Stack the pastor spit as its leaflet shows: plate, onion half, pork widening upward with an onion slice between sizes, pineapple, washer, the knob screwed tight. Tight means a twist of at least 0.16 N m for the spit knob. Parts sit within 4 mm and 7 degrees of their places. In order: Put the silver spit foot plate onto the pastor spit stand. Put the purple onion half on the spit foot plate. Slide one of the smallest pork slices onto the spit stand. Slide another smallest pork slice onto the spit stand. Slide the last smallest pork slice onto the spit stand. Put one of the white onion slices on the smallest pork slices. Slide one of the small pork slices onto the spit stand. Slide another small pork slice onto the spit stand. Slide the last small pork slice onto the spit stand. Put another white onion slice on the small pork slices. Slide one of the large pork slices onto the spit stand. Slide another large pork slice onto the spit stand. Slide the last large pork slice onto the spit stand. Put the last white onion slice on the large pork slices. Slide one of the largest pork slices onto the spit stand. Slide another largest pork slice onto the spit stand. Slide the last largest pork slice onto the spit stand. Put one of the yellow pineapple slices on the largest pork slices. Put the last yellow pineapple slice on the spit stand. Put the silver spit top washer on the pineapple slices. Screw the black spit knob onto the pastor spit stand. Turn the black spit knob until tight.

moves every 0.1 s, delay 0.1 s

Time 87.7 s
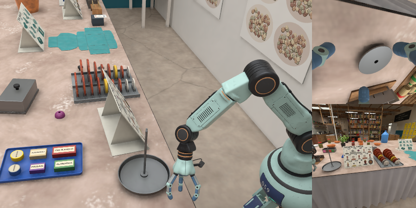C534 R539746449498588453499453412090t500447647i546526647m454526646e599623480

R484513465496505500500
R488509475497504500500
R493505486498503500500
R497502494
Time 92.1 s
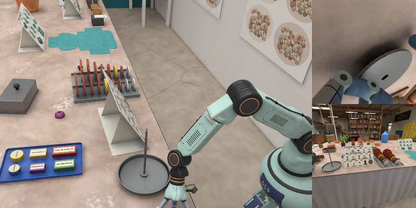C534 R533765436495586449492448415096t500527598i560535648m439535648e586640473

Rt500501502i484491502m516491502
Rt500500501i484491501m516491501
Rt500499498i484492500m516491500
Ri483493500
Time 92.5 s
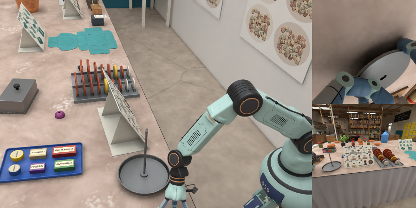C534 R533764436495586449492448415083t500528600i552529649m447529649e586640473

hold
Rm515494500
Rm515494501
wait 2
R500491501
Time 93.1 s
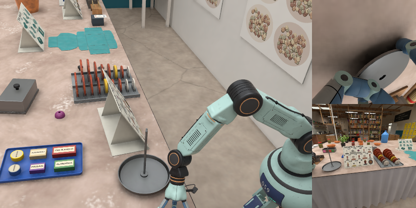C534 R533764436495585448492448415081t500527597i552528649m447528649e586640473

R500480501
R498467504500502500500
R494457509499503500500
R489453517498505499500
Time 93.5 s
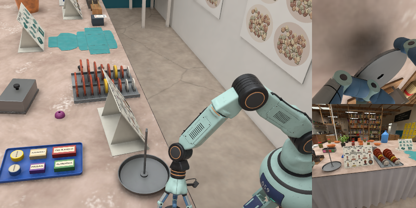C534 R532754437494586449490448415079t500527597i551525649m447524650e590634474

R485453524498508498500
R482453528498509498500
R482453529499509499500
R482453529499509499500
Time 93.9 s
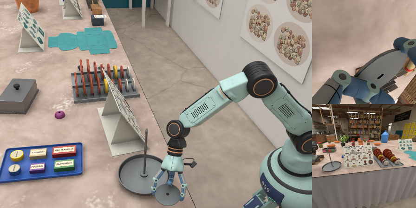C534 R526733448490585448479447418079t500527597i551524649m447524650e598625480

R482453529499509499500
R481453529500509500500
R482454528501508501500
R482453529501508501500
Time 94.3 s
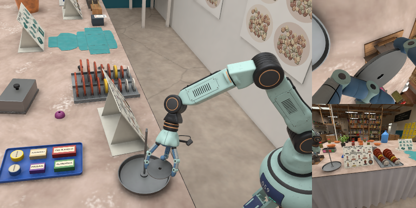C534 R518713461483585449468447422078t500527597i551524649m447524650e604619485

R482454529501508501500
R484459525501508501500
R486465521501507501500
R490473516501505501500
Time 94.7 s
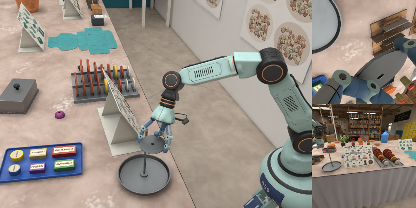C534 R510692474476585454459448425078t500527597i551524649m447524650e608615489

R493482511501503501500
R496490506
hold
hold
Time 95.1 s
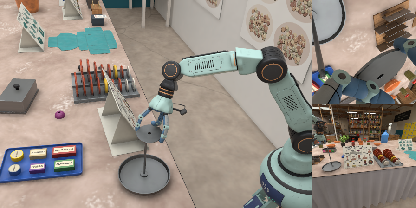C534 R508687477474586456457449426078t500527597i551524649m447524650e608615490

hold
R498500510
R495500520
R493501527
R492501529
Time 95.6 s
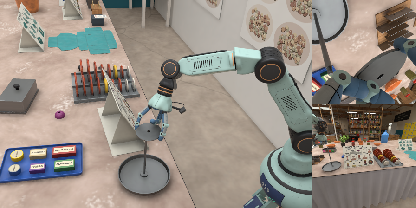C534 R507687481474586456457448426078t500527597i551524649m447524650e607616491

R494500524
R496500518
R498500510
hold
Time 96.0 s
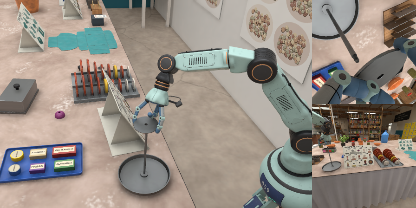C534 R505688492474586455457448426078t500527597i551524649m447524650e603620497

R500499500
hold
hold
R502504504498501501500
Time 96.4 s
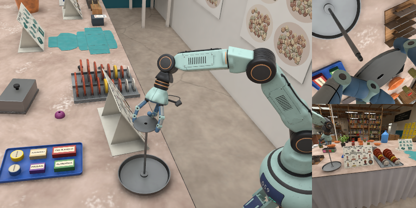C534 R504688493474586456457448426078t500527597i551524649m447524650e603620497

R503508507496501502500
R503509508496500502500
R502507507497500502500
R501504504
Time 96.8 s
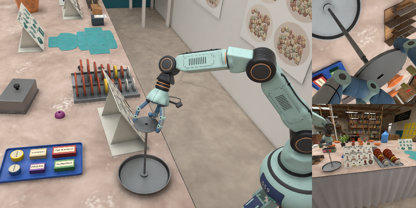C534 R505691495472583452458444429078t500527597i551524649m447524650e603620499

hold
hold
hold
R501500500
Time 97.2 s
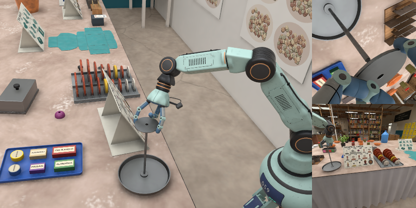C534 R505692496471582451458443429078t500527597i551524649m447524650e603620499

R501503500
R500505500
R500505500
R500504500
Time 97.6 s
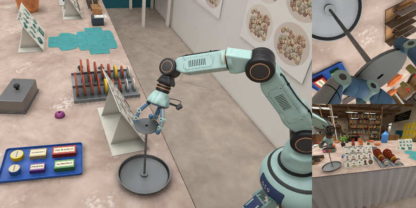C534 R505694496471582451458443429078t500527597i551524649m447524650e603620499

R501504500
R501505500
R500505500
R500504500
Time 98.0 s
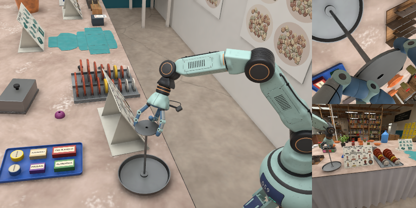C534 R506697496471582451458443429078t500527597i551524649m447524650e603621499

R500502500
hold
hold
hold
R501510500
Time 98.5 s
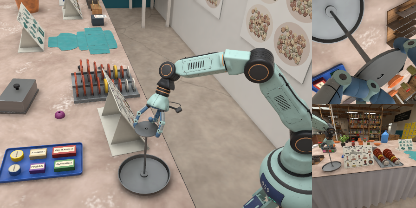C534 R505697496471582451458443429078t500527597i551524649m447524650e602621499

R501523500
R500533500
R501537500
R501539501
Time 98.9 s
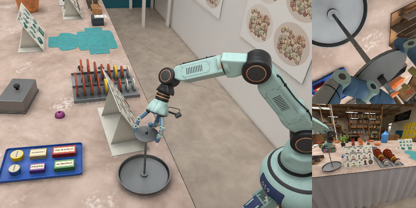C534 R505708496471582451458443429078t500527597i551524649m447524650e599624500

R501539501500500500500
R501539500
R501539500
R501540500
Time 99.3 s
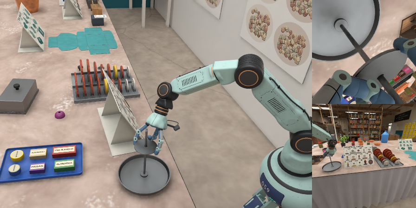C534 R506724496471582451458443429078t500527597i551524649m447524650e595629501

R501539501500500500500
R502539501
R502538500
R502537500
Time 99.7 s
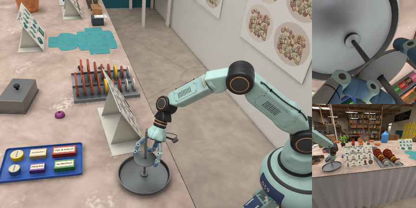C534 R506742496471582451458443429078t500527597i550524649m446524650e588637503

R501534500
R501525500
R501516500
R501507500
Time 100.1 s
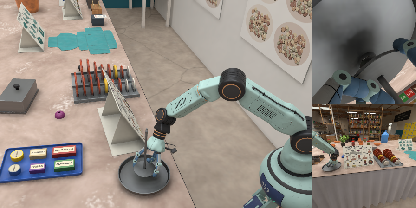C534 R506757496471582451458443429079t500527597i550524649m446525650e583646504

R501501500
hold
hold
Rt500502505i509505500m493504500
Ri512507498m492505499
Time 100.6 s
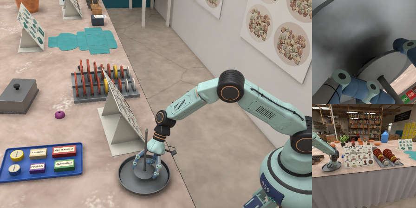C534 R506759496471582451458443429079t500527597i550525649m445525650e583647504

Ri516509497m490506499
R500500500t500500501i511507498m491506498
Ri505505499m496506498
Rt500500499i500503499m501504498
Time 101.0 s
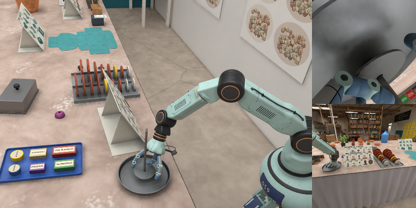C534 R506759496471582451458443429099t500529602i564533648m435531649e583647504

Rt500499497i498502499m503503499
Rt500499498
Rt500499498
Rt500499497i499500500
hold
Rt500500499
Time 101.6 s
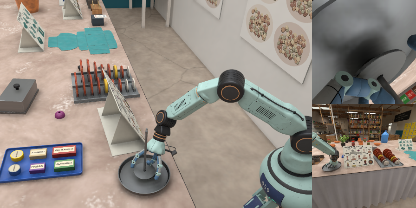C534 R506759496471582451458443429099t500527597i563536647m437536647e583647504

R500499500
R501496501
R501492502t500500501m500501499
R503487505
R505483509t500500502
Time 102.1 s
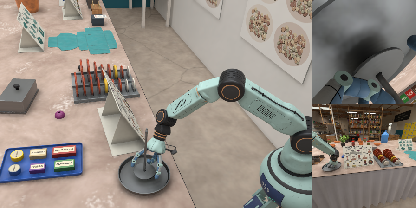C534 R506757496471582451458443429099t500527598i563536647m437536647e583646504

R508481515t500501502
R512480520500500499500t500500501
R521479520499504495500t500499497
R530478520499509491500t500499497
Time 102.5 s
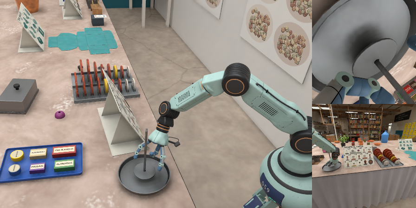C534 R510749502471582451458443429099t500528600i563536647m437536646e588640507

R538474521499512489500
R543470524499515487500
R545470525499516487500
R546470525499516488500
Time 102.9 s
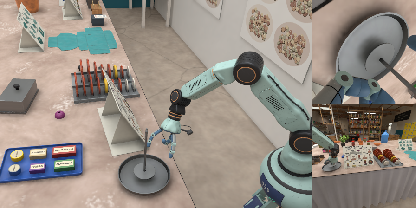C534 R526737512475585454438450440099t500527597i563536647m437536646e598627508

R546469526500517488500
R546469525501518488500t500500501
R546469525501519489500
R545470525501519490500t500501501
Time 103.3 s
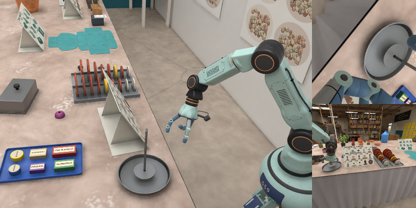C534 R549723524478589461415463462099t500527598i563536647m437537646e617611506

R545470525502519490500t500501501
R545470525503520491500t500501502
R545470525503521492500t500500501
R546469525503522492500t500499498
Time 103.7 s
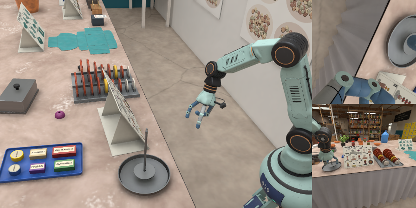C534 R567711534479592468405474486100t500528599i563536647m437537646e629604501

R545470525504523493500
R545470525505524493500t500499498
R545470525506524494500
R545470525506525494500
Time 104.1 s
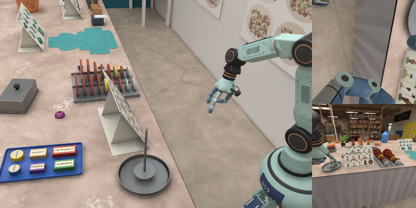C534 R589696546479596483404483523099t500527597i563536647m437537646e645598489

R545469525506526494500
R545470525506527495500
R544470525507527495500t500500501
R543470525507526495500
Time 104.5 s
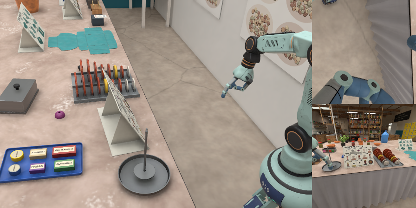C534 R610683557482598499420486558099t500527597i563536647m437537646e652598478

R540473523506524496500t500501502
R535477520505522496500
R526482516504517496500t500501502
R518487511503512497500
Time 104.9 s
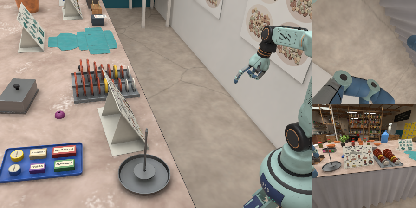C534 R625673565488599511441484579099t500527599i563536647m437537646e652598475

R509493506502506499500t500499498
R503498502
hold
Rt500500499
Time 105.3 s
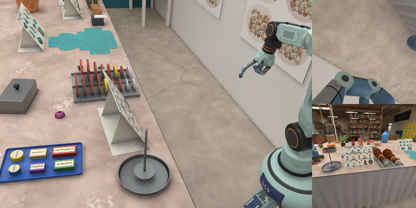C534 R630669568491598515449483584099t500527598i563536647m437537646e652598474

hold
B499499502
B496497505
Rt500500501 B493495508
B490492511
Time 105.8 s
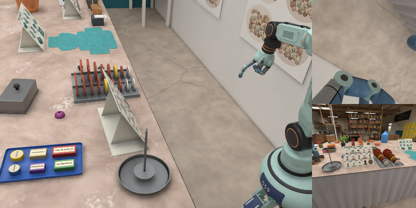C534 R630669569491598515448483584099t500527597i563536647m437537646e653598476

Rt500500502 B487490515
B485488518
Rt500501502 B483486521
Rt500501500 B480484525
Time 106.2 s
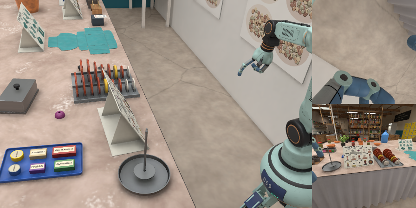C534 R629669575490598514444483581099t500527600i563536647m437537646e658598483

Rt500499498 B477482528
B474480530
Rt500499498 B472478533
B470476536
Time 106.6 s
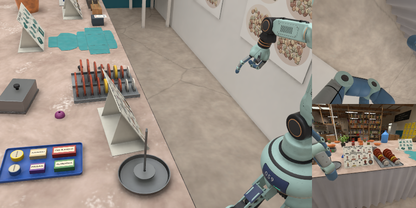C534 R628669583489598514437483576099t500526598i563536647m437537646e663598492

B469474539
B466472542
Rt500500501 B464470545
B462469546
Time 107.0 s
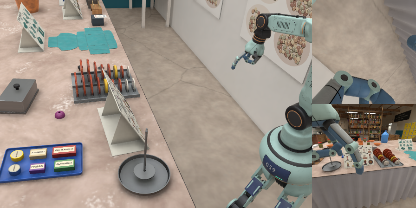C534 R624669597487598512427483566099t500527597i563536647m437537646e671598513

B460467548
Rt500501501 B459466551
Rt500501502 B457464553
B456463554
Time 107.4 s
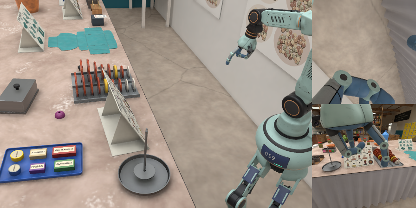C534 R618669610486598510419483556099t500527598i563536647m437537646e676598530

B454462556
Rt500499498 B454461558
B453460559
Rt500499498 B451458561
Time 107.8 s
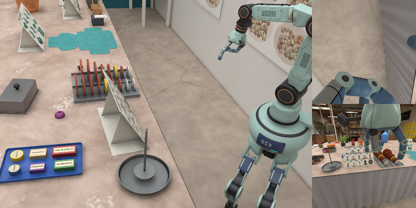C534 R608669625484598507411483541099t500527598i563536647m437537646e679598556

B451459560
B450458561
B450458562
B449456564
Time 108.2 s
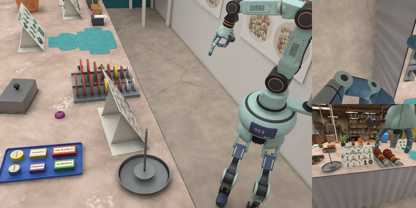C534 R595669640483598504404483524099t500526597i563536647m437537646e677598585

Rt500500501 B450457563
Rt500501501 B449457563
Rt500501501 B449457563
Rt500501501 B450457563
